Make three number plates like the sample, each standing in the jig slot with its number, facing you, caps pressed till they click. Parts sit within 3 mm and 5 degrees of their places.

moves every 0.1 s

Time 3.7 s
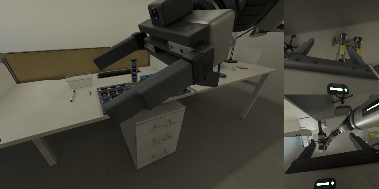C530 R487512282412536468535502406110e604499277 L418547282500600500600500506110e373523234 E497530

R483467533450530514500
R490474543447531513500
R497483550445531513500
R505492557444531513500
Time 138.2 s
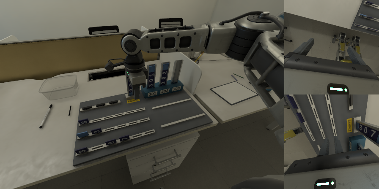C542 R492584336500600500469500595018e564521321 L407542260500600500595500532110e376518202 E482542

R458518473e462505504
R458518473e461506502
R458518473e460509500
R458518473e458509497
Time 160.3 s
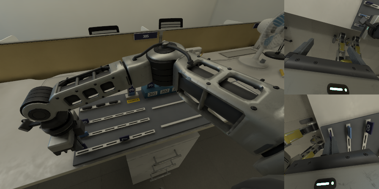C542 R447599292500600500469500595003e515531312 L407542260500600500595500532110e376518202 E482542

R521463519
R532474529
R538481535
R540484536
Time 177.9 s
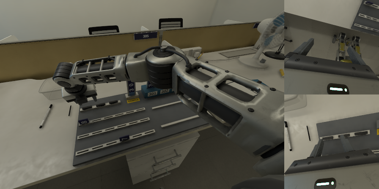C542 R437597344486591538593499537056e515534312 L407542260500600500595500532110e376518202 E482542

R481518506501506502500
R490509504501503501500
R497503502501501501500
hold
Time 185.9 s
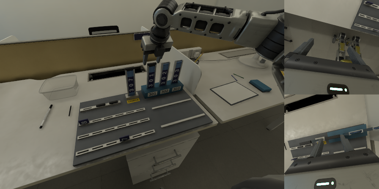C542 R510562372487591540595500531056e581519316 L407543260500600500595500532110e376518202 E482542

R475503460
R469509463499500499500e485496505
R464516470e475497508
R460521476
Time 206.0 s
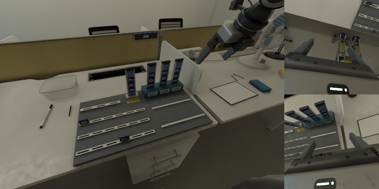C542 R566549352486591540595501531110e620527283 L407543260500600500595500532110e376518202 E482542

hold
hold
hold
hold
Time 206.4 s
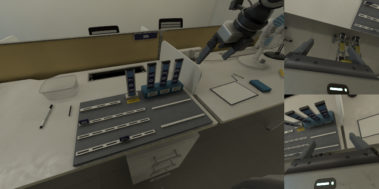C542 R566548352486591540595501531110e619527283 L407543260500600500595500532110e376518202 E482542

hold
hold
hold
hold
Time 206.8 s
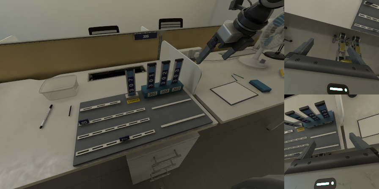C542 R566549352486591540595501531110e619527283 L407543260500600500595500532110e376518202 E482542

done
